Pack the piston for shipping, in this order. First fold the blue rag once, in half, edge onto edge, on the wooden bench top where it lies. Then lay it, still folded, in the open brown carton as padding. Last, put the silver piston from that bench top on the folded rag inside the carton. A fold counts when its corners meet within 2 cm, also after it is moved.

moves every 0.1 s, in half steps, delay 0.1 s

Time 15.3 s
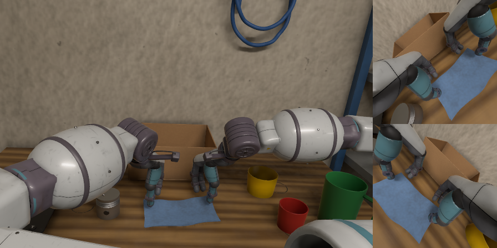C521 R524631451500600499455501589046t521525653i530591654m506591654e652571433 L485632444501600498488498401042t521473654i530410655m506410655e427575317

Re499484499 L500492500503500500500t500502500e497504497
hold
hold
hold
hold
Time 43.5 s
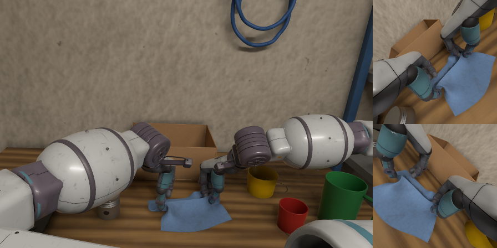C521 R529636449499600502450498587000t523552652i529572654m506569653e659573433 L494633441500600501483501401041t521472653i530412655m506410654e427575317

R500500500500494500500 L517510495500512500500t500498500i500502500m500501500
Rt499505499 L511518497t500495499i500505499m500502499
Rt499504499 L504524499t500498500i500501500m500502500
L501522499t500498500i500502500m500501500
L500516500t500501500i500499500
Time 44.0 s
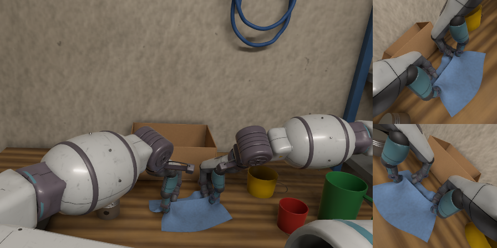C521 R529636449499600502447498585000t522551652i530571654m506569653e660573433 L498637440500600501476501403035t521469653i530415655m506413654e427574318

Lt500501500m500501500
hold
Lt500499500i500501500
Lt500501500i500499500m500499500
Lt500497500i500502500m500501500
Lt500500501i500501500
Lt500499500i500501500m499500500
Lt500496499i500502500m500501500
Lt500497500m500502500
Lt500497500i500503500m500504500
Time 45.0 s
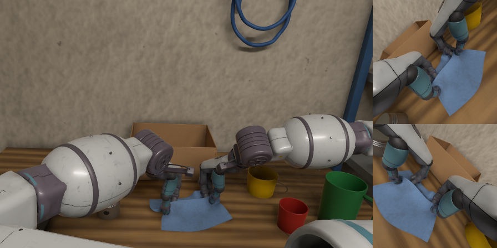C521 R529636449499600502447498585000t522551652i530571654m506569653e660573433 L498638440500600501476501403031t522467653i530417654m506415654e427575318

Lt500500501i500501500m500500501
Lt500496499i500503500m500501500
Lt500499500i500501500m500502500
Lt500497499i500501499
Lt500501500i500501500m500501500
Lt500498500i500502500m500503500
Lt500499500i500500501m500501500
